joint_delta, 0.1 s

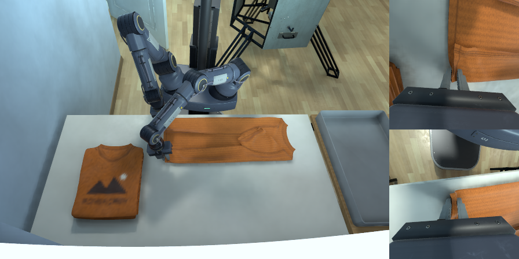R joints -5 21 -2 131 -12 31 6, 321 -152 16, -3 23 -97, -14 96 23, 14. L joints -46 82 -31 38 5 84 42, 543 -120 16, -3 23 -97, -13 96 23, 14. Torso joints 418. Base. Camera 1083 45 1132, -55 -3 -84, -11 99 3

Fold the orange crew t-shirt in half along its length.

R551504531497547498438497 L503525490459487542506497 B500500500
